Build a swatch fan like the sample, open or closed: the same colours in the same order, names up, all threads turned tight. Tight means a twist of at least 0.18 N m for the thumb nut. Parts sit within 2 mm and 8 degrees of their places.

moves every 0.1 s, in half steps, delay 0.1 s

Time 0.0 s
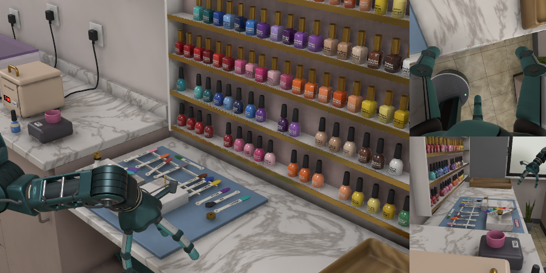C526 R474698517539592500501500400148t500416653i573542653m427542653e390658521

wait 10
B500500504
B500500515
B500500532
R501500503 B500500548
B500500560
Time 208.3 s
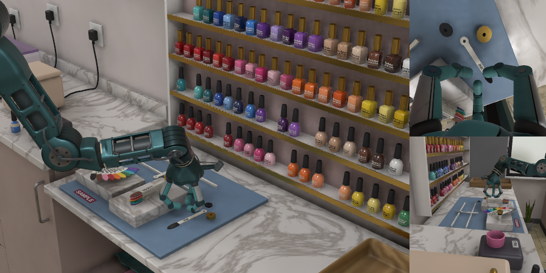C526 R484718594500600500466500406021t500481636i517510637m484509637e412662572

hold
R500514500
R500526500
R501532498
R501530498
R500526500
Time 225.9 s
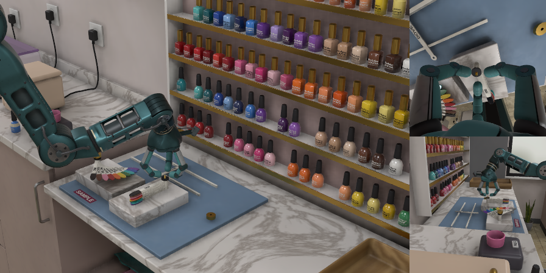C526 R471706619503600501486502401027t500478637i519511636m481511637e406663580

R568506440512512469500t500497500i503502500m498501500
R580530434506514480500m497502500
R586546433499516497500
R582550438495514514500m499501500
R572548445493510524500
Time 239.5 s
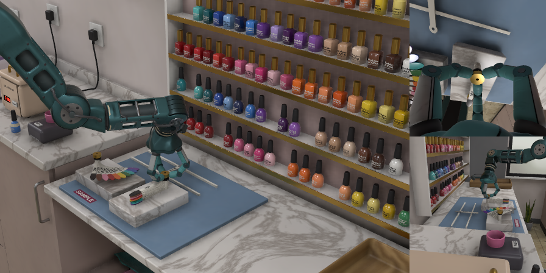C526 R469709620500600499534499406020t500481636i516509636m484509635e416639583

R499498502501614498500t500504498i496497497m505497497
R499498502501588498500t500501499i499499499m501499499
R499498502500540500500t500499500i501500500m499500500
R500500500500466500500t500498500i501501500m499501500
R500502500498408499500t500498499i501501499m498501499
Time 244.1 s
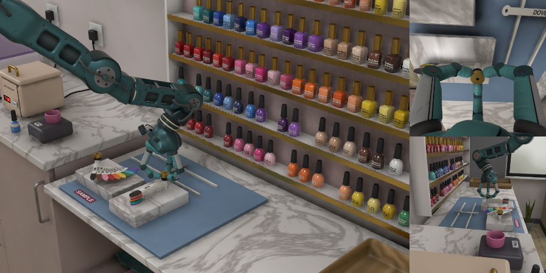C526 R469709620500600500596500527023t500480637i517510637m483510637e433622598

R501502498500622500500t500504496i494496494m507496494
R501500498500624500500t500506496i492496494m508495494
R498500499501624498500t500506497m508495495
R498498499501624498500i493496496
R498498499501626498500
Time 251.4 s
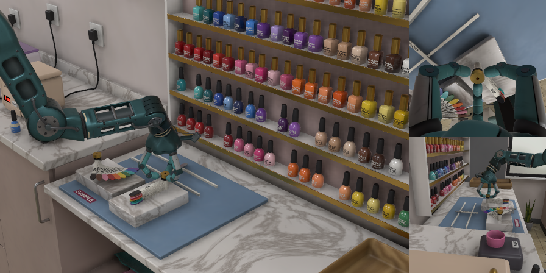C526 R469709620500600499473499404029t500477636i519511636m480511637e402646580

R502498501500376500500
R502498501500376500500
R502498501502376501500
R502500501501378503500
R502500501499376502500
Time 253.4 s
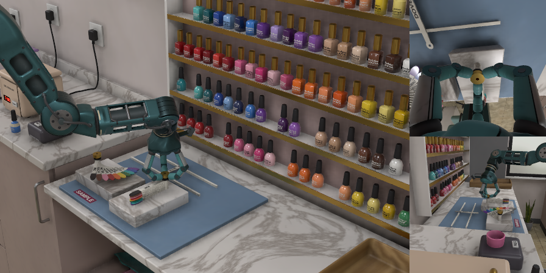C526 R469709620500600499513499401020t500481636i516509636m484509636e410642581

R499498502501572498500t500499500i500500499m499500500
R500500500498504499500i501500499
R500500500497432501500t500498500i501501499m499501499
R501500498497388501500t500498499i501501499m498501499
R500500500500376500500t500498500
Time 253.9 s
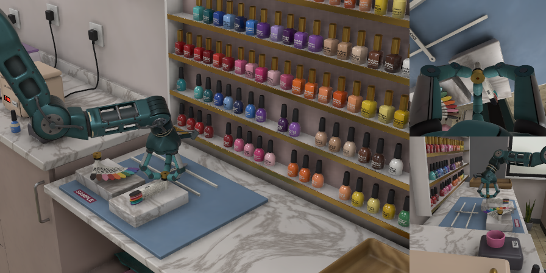C526 R469709620500600499483499402024t500479636i518510636m483510636e405645580

R500500500502376501500t500499500i501501500
R502500501501376503500m498501500
R502500501499376502500
R499498502499376502500
R499498502501376503500
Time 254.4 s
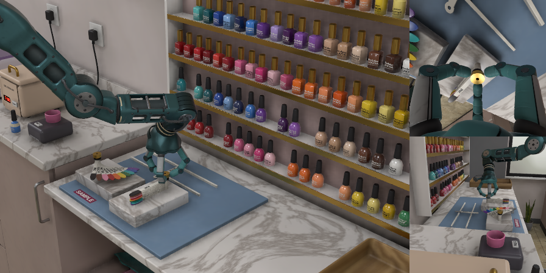C526 R469709620501600499585499448028t500478636i519511636m481511636e423634587

R501498503502378501500t500502501i499499501m501500501
R499498502500398500500t500505501i496498501m504498501
R497500501499426502500i496498500
R498500499499496502500t500504500i496498500m504497500
R500500500500568500500t500500498i497498498m502499498
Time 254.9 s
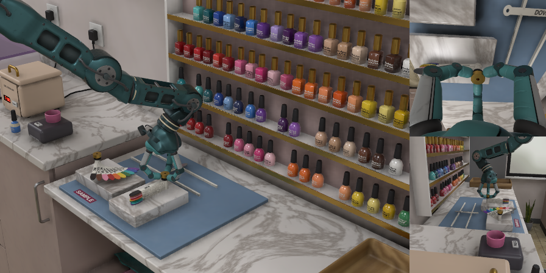C526 R469709620500600500596500527023t500481637i517510637m482510637e433622598

R501500498501612498500t500503497i495497496m505497496
R501500498501624498500t500504496i493496494m507496494
R500500500500626500500t500505497i493496495
R498498499500626500500t500506497i492496495m507496496
R498498499501624498500t500505497m507496496
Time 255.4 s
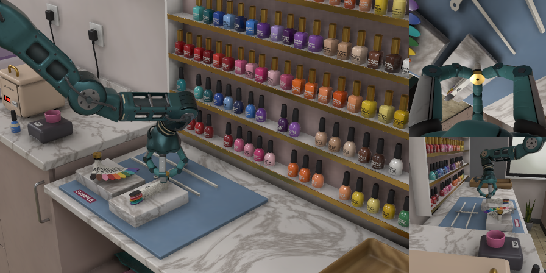C526 R469709620500600499578499437021t500481636i516509636m484509636e425632588

R498498499501624498500
R498498499501626498500
R498498499501624498500i494496496m506496496
R498498499502604497500t500502499i497498499m502498499
R500498500502572497500t500499500i501500500m499500500
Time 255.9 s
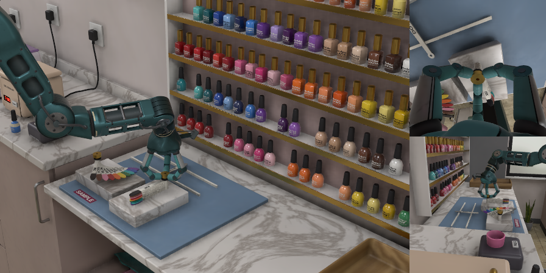C526 R469709620499600499482499402021t500481636i516509636m484509636e406644581

R498498499499504497500
R498500499498432499500t500498500i501501500m498501500
R501500498498388499500t500498499i502501499
R502500501500376500500m498501500
R502500501502376501500
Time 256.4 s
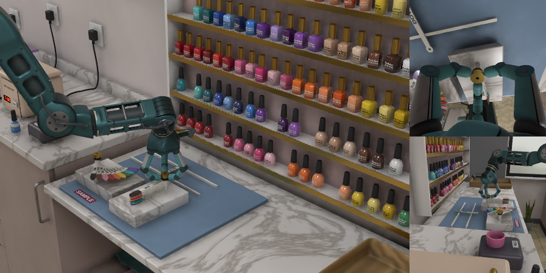C526 R469709620500600499504499400026t500479636i518511637m482510636e408643581

R502500501502376501500
R502498501500376500500t500499501m499501500
R501498503499376502500
R499498502499376502500i501500501
R499498502499378502500t500502500i499500500m501499500
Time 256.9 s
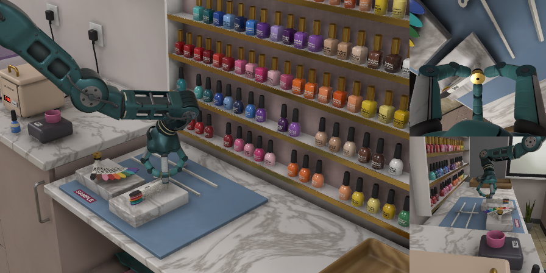C526 R469709620500600500595499468028t500477636i519511636m481511636e426631589

R499500502499398502500t500505500i496498500m504498500
R499498502499428502500t500505500i496498500
R500500500500496500500t500504500i496498500m504498500
R500500500501568498500t500500499i499499499m501499499
R501500498501612498500t500502498i496498497m505497497
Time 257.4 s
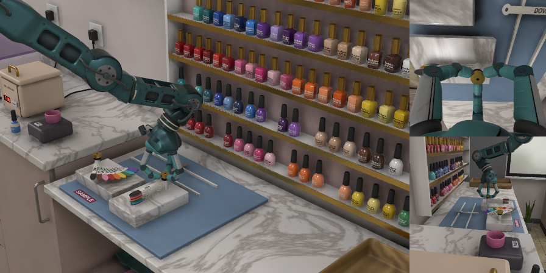C526 R469709620500600499597500525023t500481637i517510637m483510637e433621598

R501500498500624500500t500505496i493496495m508496494
R500500500502626501500
R500500500501626498500t500507496i492495495m508495495
R498498499501624498500
R498498499501624498500
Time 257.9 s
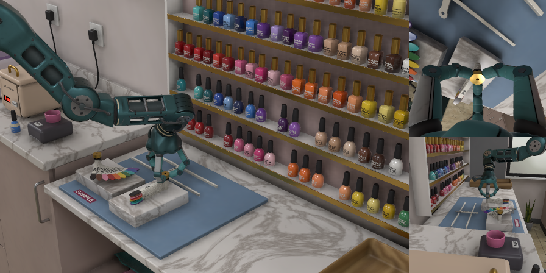C526 R469709620500600499562499422020t500481636i516509635m484509636e421635586

R498498499501624498500
R498498499501622498500t500505497i493496496m506496496
R500498500501602498500t500502499i497498499m503498499
R500498500501576498500t500499500i501500500m499500500
R500498500501542498500t500499500
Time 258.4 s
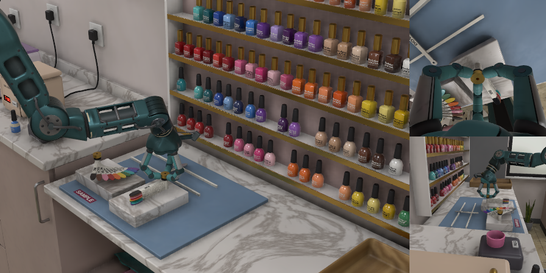C526 R469709620500600500469500405021t500481636i516509636m484509636e403645580

R500500500500518500500t500498499i501501499m499501499
Rt500498499i502501499m498501499
Rt500498499
R500500500498496499500
R498500499498460499500t500499500m499501500
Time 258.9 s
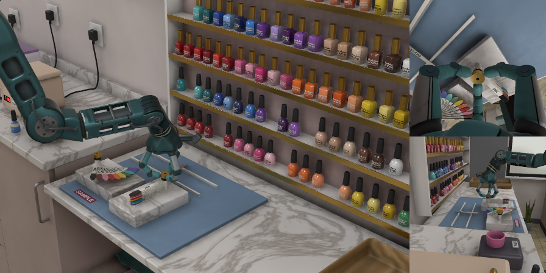C526 R469709620500600500456500410027t500478636i519511636m481511636e401646579

R498502499500414500500t500499501
R500502500499384502500i501500501m499501501
R502500501501376503500
R502498501502376501500
R502498501502376501500
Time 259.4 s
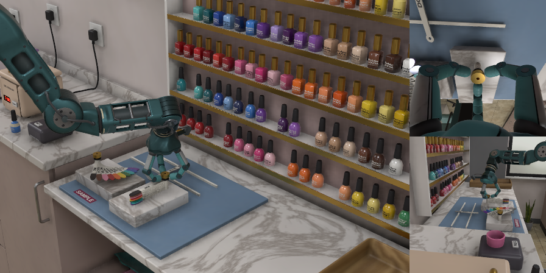C526 R469709620500600499536499407029t500477636i520511636m480511636e412641582

R502500501500376500500
R499498502499376502500
R499498502499376502500
R501498503499378502500t500502500i498499500m502499500
R499500502499398502500t500505500i496497500m504497500
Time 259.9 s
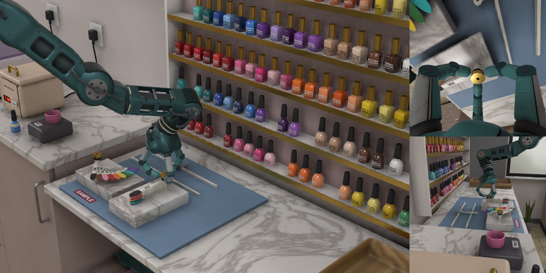C526 R469709620500600500599499489029t500477636i520511637m480511637e429628592

R497500501499428502500t500505500
R498500499500498500500t500504500i496498500m504497500
R500500500501568498500t500500499i498499499m502499499
R500500500501612498500t500502497i495497496m505497496
R500500500500624500500t500505496i492496494m508495494
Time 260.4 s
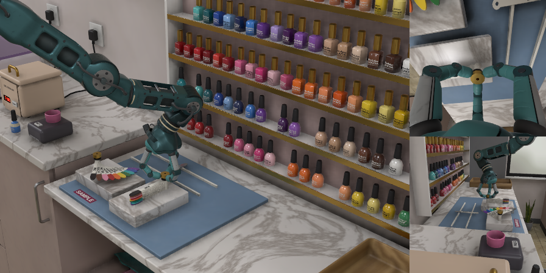C526 R469709620501600499600499498022t500480637i517510637m483510637e432624596

R498500499502626501500i492495494m509495494
R498500499501624498500
R498498499501624498500
R498498499501624498500m507496495
R498498499501626498500
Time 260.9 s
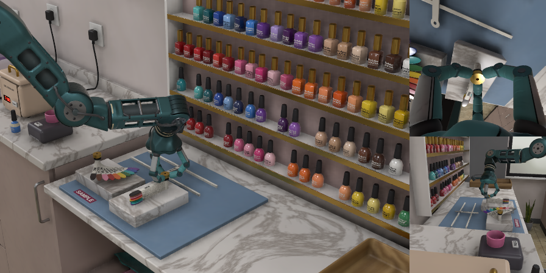C526 R469709620500600499544499410020t500481636i516509636m484509636e418638584

R498498499501624498500t500504498i494496496m506496496
R499498502501602498500t500502499i497498498m503498498
R499498502501572498500t500499500i501500500m499500500
R500498500498504499500
R500500500498432499500t500498500i501501500m499501500
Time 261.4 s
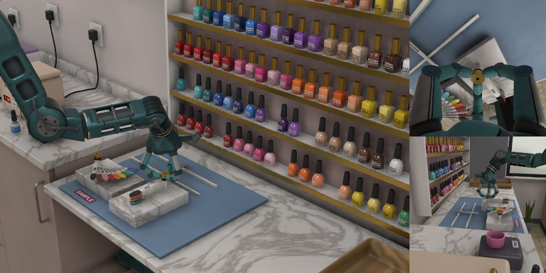C526 R469709620499600500462500408023t500480636i517510636m483510636e402646580

R501502498500388500500t500498499i501501499m498501499
R500502500500376500500t500498499
R502500501500376500500m498501500
R502498501500376500500i501501500
R502498501501374503500
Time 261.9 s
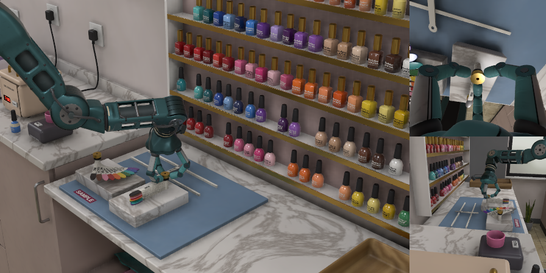C526 R469709620501600499555499416027t500477635i519511636m481511636e415640583

R499498502499374502500t500500501
R499498502499376502500m499501500
R499500502499378502500t500501501i499499500m501499500
R499498502501398503500t500505501i496498501m504498501
R499498502500428500500
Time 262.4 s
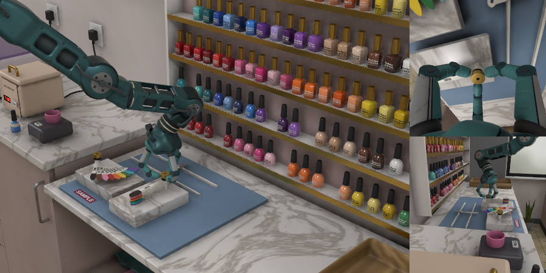C526 R469709620500600499600500509028t500478636i519511636m481511636e432625595

R500500500500498500500t500505500i496498500m504498500
R500500500500568500500t500500499i498499498m502499498
R501500498500612500500t500502497i496497496m505497495
R500502500500624500500t500505496i493496495m508495494
R500500500501624498500t500506496i492495495
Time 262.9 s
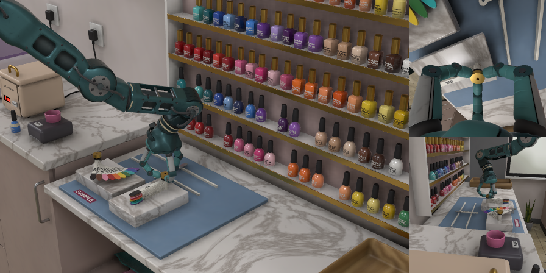C526 R469709620500600499597500476022t500481636i516510636m484509636e431626593

R498498499501626498500
R498498499501624498500i493496496
R498498499500624500500
R498498499500624500500
R498500499501624498500t500504497i494496496m506496496
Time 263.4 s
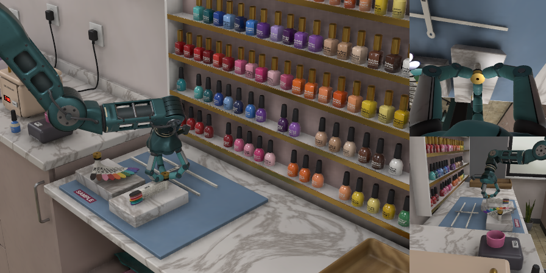C526 R469709620499600499524499403020t500481636i516509636m484509636e414640583

R499498502501604498500t500502499i497498499m503498499
R499498502501572498500t500499500i501500500m499500500
R500500500499504497500t500499500
R500502500498432499500t500498499i501501499m498501499
R501502498498388499500t500498499i501501499m498501499
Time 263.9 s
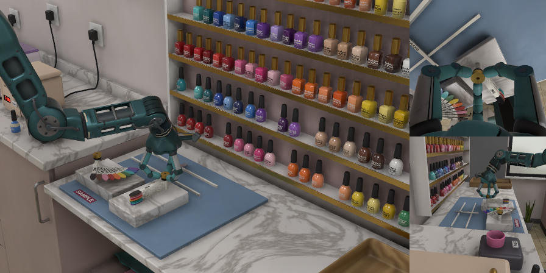C526 R469709620500600500473500404024t500480636i518510637m483510636e402646580

R500500500500376500500t500498500m498501500
R500500500500376500500
R502498501499376502500i501501500
R502498501499376502500
R502498501501376503500
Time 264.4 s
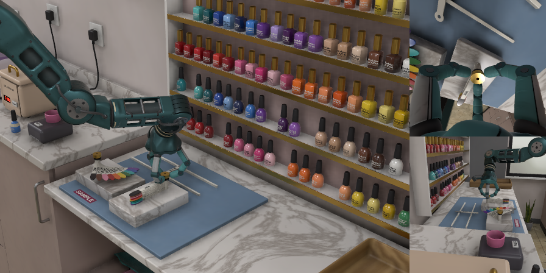C526 R469709620501600499572499431028t500477636i519511636m481511636e419637585

R499500502501376503500m499501500
R499498502499378502500t500502501i499499501m501500501
R497498501499398502500t500505501i496498501m504498501
R499498502500428500500t500505500
R499500502500496500500t500505500i496497500m504498500
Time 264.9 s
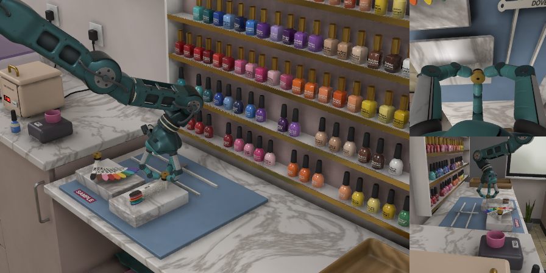C526 R469709620500600499599500516026t500479637i519511637m482511637e433622597

R500500500500568500500t500501498i497498497m502499497
R501502498500614500500t500503497i495497495m506497495
R501502498501624498500t500503496i494497495m506496495
R500500500501624498500t500504497m506496496
R498498499501626498500t500505497i494496496m507496496
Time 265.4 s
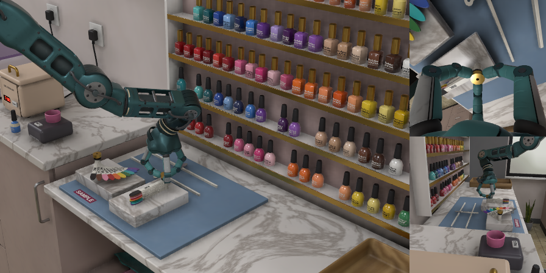C526 R469709620500600499590499456021t500481636i516509636m484509636e428629591

R498498499501626498500i493496496
R498498499501624498500
R500498500501624498500
R500498500501622498500t500504498i494497496m506497496
R500498500501602498500t500502499i498499498m503498498
